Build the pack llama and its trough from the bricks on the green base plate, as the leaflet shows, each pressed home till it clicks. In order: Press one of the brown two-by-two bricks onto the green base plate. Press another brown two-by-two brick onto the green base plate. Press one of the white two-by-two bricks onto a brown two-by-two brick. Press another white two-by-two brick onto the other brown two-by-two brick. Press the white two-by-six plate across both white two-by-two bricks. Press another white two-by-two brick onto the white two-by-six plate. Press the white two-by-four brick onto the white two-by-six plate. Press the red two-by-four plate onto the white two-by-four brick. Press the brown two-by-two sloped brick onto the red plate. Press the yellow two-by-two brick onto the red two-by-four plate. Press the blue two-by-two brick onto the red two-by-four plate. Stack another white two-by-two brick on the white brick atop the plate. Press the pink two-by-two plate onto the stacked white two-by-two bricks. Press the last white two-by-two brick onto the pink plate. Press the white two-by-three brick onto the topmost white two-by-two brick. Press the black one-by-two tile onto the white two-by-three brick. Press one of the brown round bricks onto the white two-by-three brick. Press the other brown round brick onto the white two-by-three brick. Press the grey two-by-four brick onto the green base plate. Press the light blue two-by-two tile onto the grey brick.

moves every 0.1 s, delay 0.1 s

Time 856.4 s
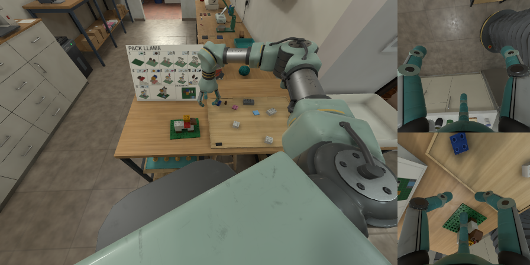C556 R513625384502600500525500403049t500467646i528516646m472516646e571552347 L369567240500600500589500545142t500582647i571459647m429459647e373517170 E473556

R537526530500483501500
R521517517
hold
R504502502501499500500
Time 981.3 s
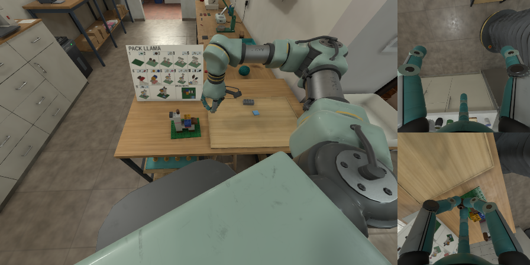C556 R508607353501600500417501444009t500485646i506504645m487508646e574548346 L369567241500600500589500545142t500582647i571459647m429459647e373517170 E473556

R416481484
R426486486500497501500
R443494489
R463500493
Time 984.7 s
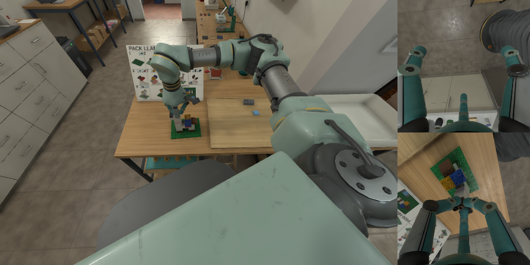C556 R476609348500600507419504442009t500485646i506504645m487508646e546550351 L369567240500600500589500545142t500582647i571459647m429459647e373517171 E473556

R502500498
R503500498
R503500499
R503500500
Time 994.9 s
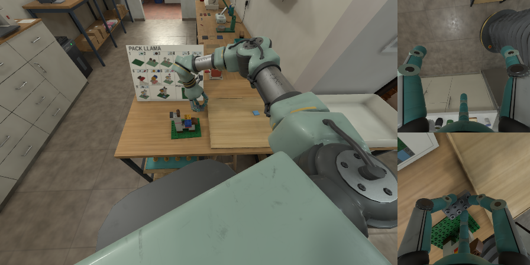C556 R498632382531595501552484416029t500476646i516510645m479513646e541551351 L369567240500600500589500545142t500582647i571459647m429459647e373517170 E473556

R418503469
R428508465500497500500t500512495i490496495
R454513466m514487492
R481516471t500513495
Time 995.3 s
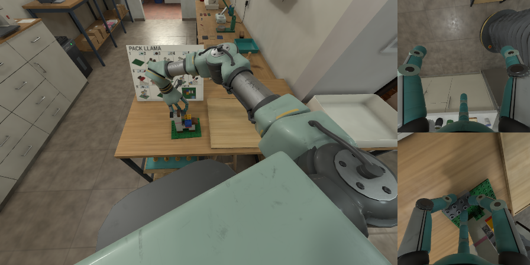C556 R473634373531595502555484418028t500476646i515510645m479512646e519554347 L369567240500600500589500545142t500582647i571459647m429459647e374517170 E473556

R499513481i490495495m515487492
Ri489495494m515487491
Rt500514494m516486491
hold
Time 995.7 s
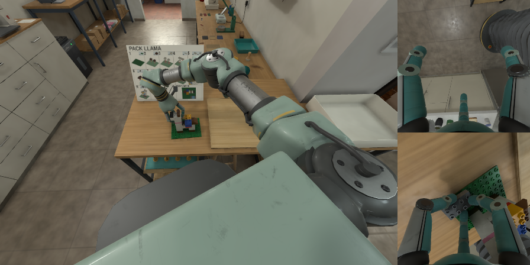C556 R470638367531595503556484418028t500476646i515510645m479512646e516557346 L369567240500600500589500545142t500582647i571459647m429459647e373517170 E473556

R501499498
hold
hold
hold
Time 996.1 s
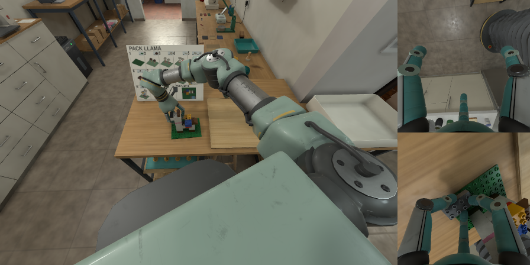C556 R471638367531595503556484418028t500476646i515510645m479512646e516557346 L369567240500600500589500545142t500582647i571459647m429459647e374517170 E473556

hold
hold
hold
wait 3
R502499500
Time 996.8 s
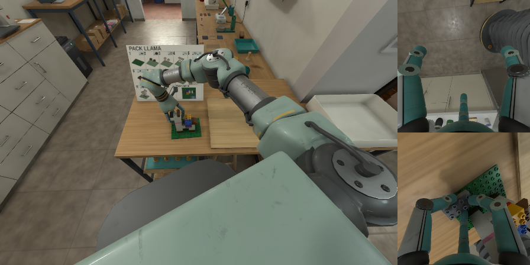C556 R471638367531595503556484418028t500476646i515510645m479512646e516557346 L369567240500600500589500545142t500582647i571459647m429459647e373517170 E473556

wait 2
R502500500500499498500
R501501500500498495500i490495495
R501503500500498494500
R501503500500498495500
R501504500
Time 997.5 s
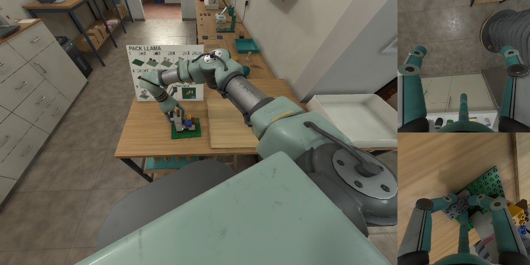C556 R471639367535594503556482419028t500476646i515510645m479512646e512557344 L369567240500600500589500545142t500582647i571459647m429459647e373517170 E473556

hold
R502503499
hold
R501502499
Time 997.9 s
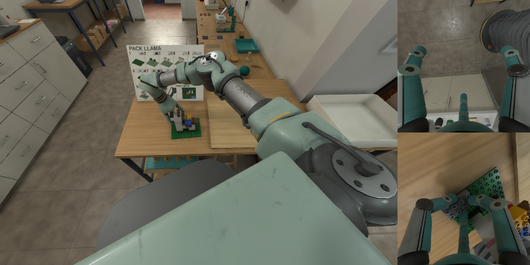C556 R471640367536593503556481420028t500476646i515510645m479512646e512558344 L369567240500600500589500545142t500582647i571459647m429459647e373517170 E473556

R501502499t499515494m517485490
R501505499t499515493i489495494
R501507499t499515493
R502506499t499515493m516485490
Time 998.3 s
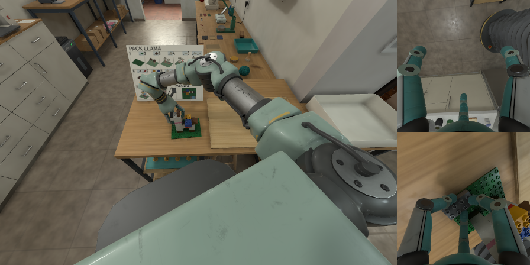C556 R471640368537593504556481420028t500476646i516510645m480513646e511559344 L369567240500600500589500545142t500582647i571459647m429459647e373517171 E473556

R502504499
hold
hold
hold
hold
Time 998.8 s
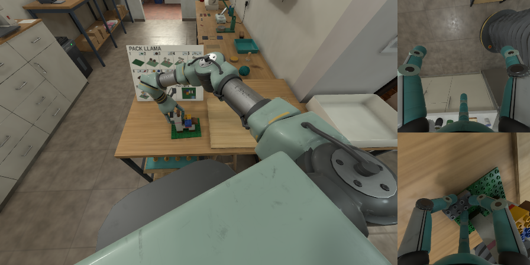C556 R470640368537593504556481420028t500477645i516510644m480513645e511559344 L369567241500600500589500545142t500582647i571459647m429459647e373517171 E473556

R502500499
R502496498
R501495498500500500500
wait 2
R501498498t499514494i489495495
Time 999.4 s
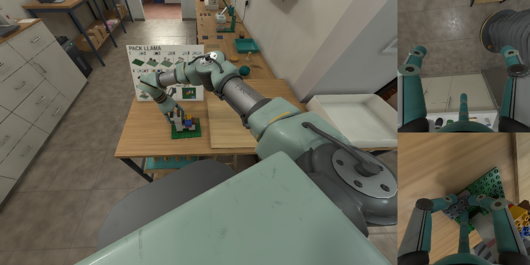C556 R471639367537593503556481420028t500477645i516510644m480513645e511558344 L369567240500600500589500545142t500582647i571459647m429459647e374517170 E473556

hold
R501501499
hold
R501502500
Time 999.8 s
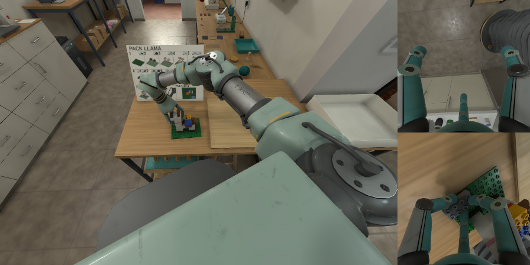C556 R470640367537593504556481420028t500477646i515510645m479513645e511558344 L369567240500600500589500545142t500582647i571459647m429459647e373517170 E473556

hold
R502502499
R502504499
R502506499
R502505499
